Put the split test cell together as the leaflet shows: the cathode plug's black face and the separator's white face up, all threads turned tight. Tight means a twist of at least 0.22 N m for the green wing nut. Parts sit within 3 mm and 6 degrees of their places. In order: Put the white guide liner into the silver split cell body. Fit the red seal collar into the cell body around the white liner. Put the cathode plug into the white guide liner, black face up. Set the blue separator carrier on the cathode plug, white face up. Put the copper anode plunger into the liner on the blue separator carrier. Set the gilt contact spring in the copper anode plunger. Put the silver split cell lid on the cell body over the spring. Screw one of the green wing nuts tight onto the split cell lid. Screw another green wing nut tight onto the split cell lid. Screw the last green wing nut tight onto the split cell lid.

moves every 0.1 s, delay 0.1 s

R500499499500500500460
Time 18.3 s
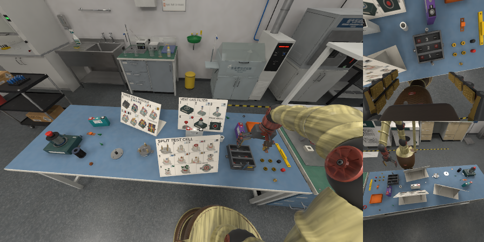C548 R605660339499600500597501477132e565538258

R498502505500500500460
R496507514500500500460
R494514528500501500500
R493520540
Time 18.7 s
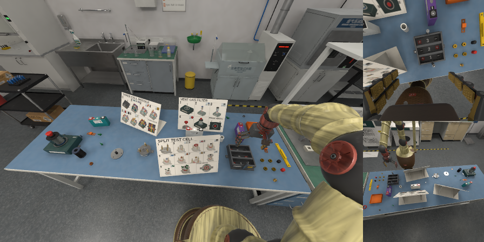C548 R604662344499600499597500477130e566538261

R491524548501501500460
R489526550501501500460
R487527549501501500460
R486527548502501500460
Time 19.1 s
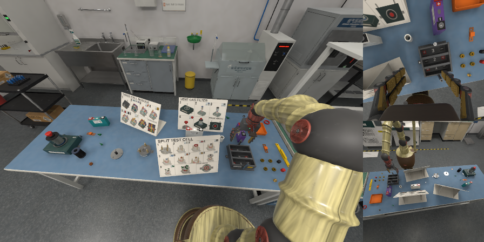C548 R600672362499600499597500476098e570545277

R486528547502501500465
R485530546502501500500
R486533545
R487537543501501500500
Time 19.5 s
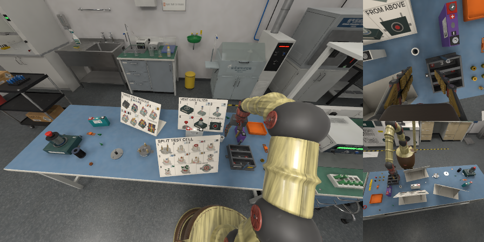C548 R594685381500600499597500474061e571556295

R490540537
R493543529502501500500
R496538518502501500500
R498528508502501500500
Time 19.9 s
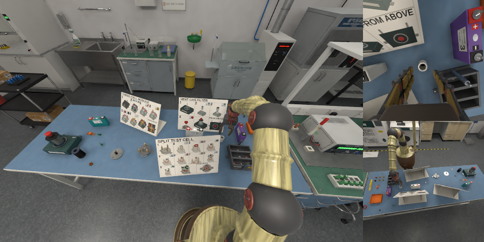C548 R590702395500600499596500473058e571570309

R500515503
hold
R501500499
hold
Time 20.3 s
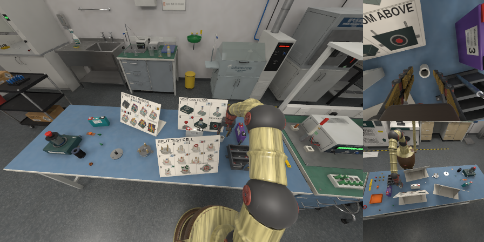C548 R590708397500600500596500472058e571575314

hold
hold
hold
R501497497
hold
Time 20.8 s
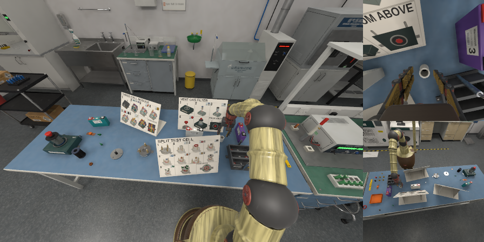C548 R590708397500600500596500472058e572575314

hold
hold
hold
R502504499
R502511499
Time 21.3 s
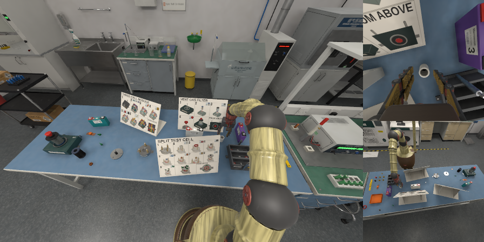C548 R590708396500600500596500472058e572575313

R502516498
R501515499
R501511500
R501508499
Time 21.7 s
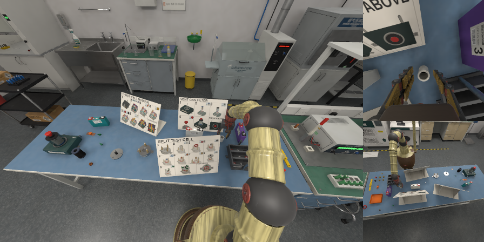C548 R590714396500600500596500472058e572578315

R501504498
hold
R500498499
R500498499500500500466
hold
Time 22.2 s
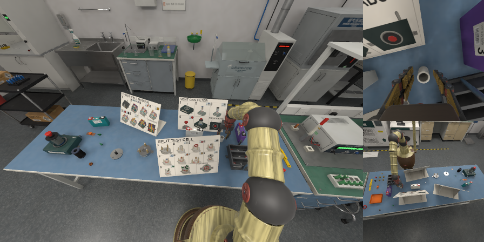C548 R590716396500600500596500472058e573580316

hold
hold
hold
hold
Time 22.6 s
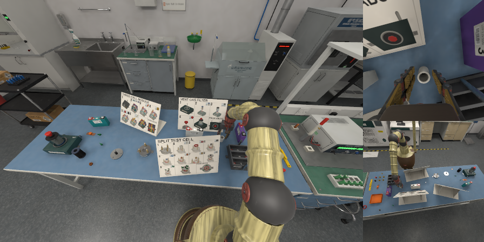C548 R590716396500600500596500472047e572580316

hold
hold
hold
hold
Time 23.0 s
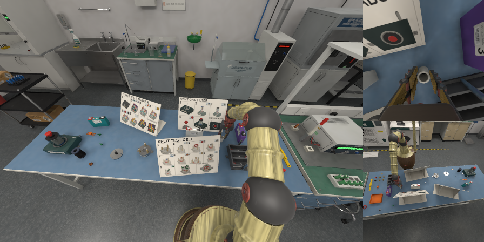C548 R590716396500600500596500472034e572580316

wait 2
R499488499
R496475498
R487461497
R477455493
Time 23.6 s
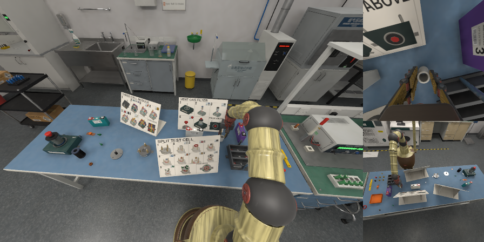C548 R589712396500600500596500472034e572577314

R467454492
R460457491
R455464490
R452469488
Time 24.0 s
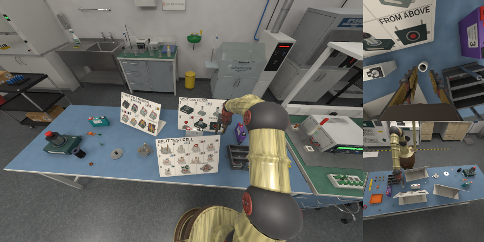C548 R578695394500600501596500472033e565566307

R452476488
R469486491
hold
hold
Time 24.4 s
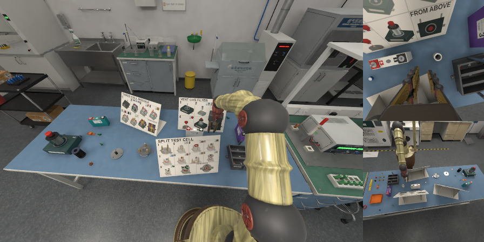C548 R560685391501600500596499472024e557559301

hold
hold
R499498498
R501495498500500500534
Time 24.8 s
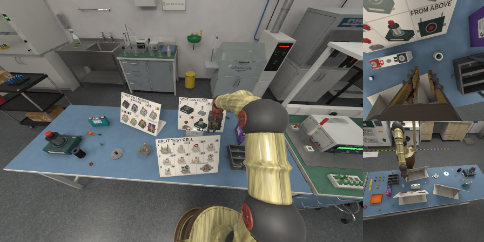C548 R560686390500600500596500472024e556559301

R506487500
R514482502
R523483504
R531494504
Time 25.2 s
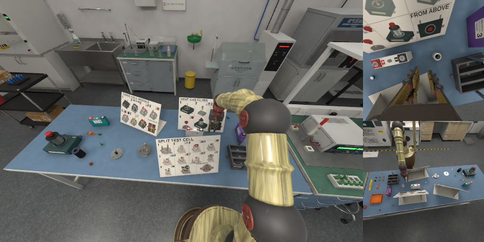C548 R563682391500600500596500472024e558558300

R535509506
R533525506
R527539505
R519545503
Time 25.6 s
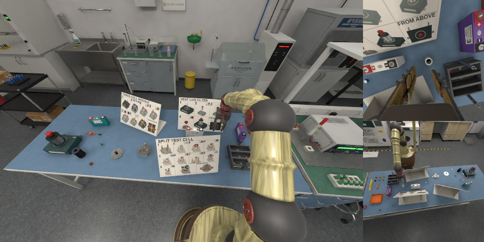C548 R575685394500600499596500472049e563562304

R511547500
R505540499
R502530498
R501517498
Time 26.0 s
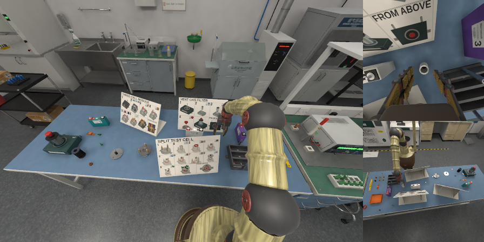C548 R580703394500600499596500472058e566571311

R501506499
hold
hold
R500508499
